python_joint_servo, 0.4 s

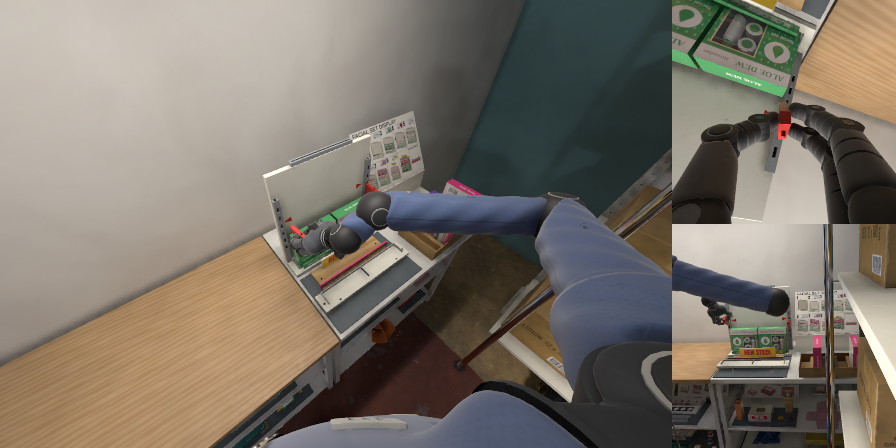R joints 60 46 -79 132 -47 -57 9, 684 -28 1132, 67 36 -65, -60 78 -19, 8, tips 0 -16 176, 15 15 178, -15 14 178. Torso joints 933. Base. Camera 135 -24 1750, 68 -14 -72, -20 -98 0
arm.servo_j([1.052, 0.794, -1.383, 2.305, -0.813, -1.002, 0.152])
arm.gripper.move(0.008)
arm.move_thumb(0.000, -0.016, 0.176)
arm.move_index(0.015, 0.015, 0.178)
arm.move_middle(-0.015, 0.014, 0.178)
torso.move(0.933)
base.move(0.000, 0.000, 0.000)

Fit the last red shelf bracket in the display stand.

arm.servo_j([1.026, 0.655, -1.253, 2.189, -1.180, -0.896, 0.616])
arm.gripper.move(0.000)
arm.move_thumb(0.000, 0.007, 0.165)
arm.move_index(0.015, -0.003, 0.170)
arm.move_middle(-0.015, -0.005, 0.169)
torso.move(0.932)
